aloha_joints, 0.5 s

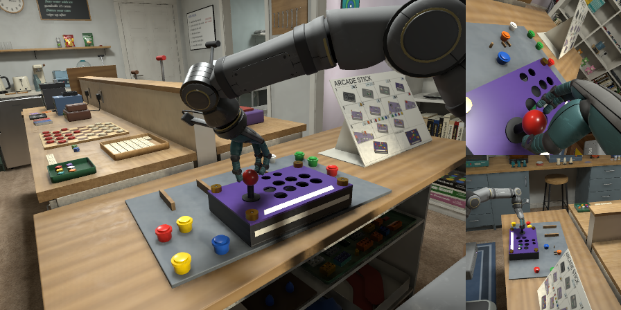R joints -33 37 4 69 -34 93 122, 488 180 124, 0 0 -100, 14 -99 0, 43, tips 12 11 104, 20 67 105, 5 67 105. Torso joints 447. Base. Camera 1 498 358, 82 -47 -31, -51 -86 -6
[-0.568, 0.638, 0.070, 1.209, -0.599, 1.629, 2.131, 0.53, 0.012, 0.011, 0.104, 0.020, 0.067, 0.105, 0.005, 0.067, 0.105, 0.447, 0.000, 0.000, 0.000]

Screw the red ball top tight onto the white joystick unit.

[-0.568, 0.635, 0.069, 1.201, -0.599, 1.638, 2.125, 0.53, 0.012, 0.011, 0.104, 0.020, 0.068, 0.105, 0.005, 0.067, 0.105, 0.447, 0.000, 0.000, 0.000]
